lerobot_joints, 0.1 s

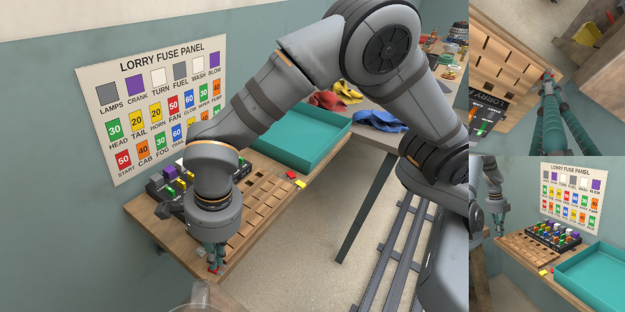R joints 1 -51 43 94 -13 50 135, 480 307 26, 0 0 -100, -99 14 0, 2. Torso joints 726. Base. Camera 265 519 542, 50 -62 -61, -76 -65 3
{"j1.pos": 0.9, "j2.pos": -50.7, "j3.pos": 43.0, "j4.pos": 94.4, "j5.pos": -13.4, "j6.pos": 49.5, "j7.pos": 135.3, "grip.pos": 1, "t1.pos": 725.6, "forward.pos": 0.0, "left.pos": 0.0, "turn_left.pos": 0.0}

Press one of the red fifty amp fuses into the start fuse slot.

{"j1.pos": 1.1, "j2.pos": -50.9, "j3.pos": 43.0, "j4.pos": 94.5, "j5.pos": -13.1, "j6.pos": 49.2, "j7.pos": 135.2, "grip.pos": 2, "t1.pos": 725.6, "forward.pos": 0.0, "left.pos": -0.2, "turn_left.pos": 0.0}
